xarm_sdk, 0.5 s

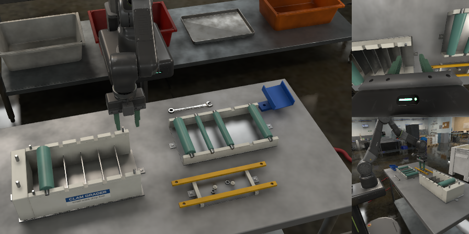R 558 -135 169, 0 0 -100, 1 100 0, 48. Base. Camera 1532 -278 1167, -68 21 -70, 28 96 2
arm.set_servo_cartesian([558.1, -135.1, 169.1, -179.9, 0.2, 179.5])
arm.set_gripper_position(371)
base.move(0.0, 0.0, 0.0)

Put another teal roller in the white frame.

arm.set_servo_cartesian([537.6, -9.6, 148.1, -180.5, -0.1, 179.4])
base.move(0.1, -0.2, 0.0)
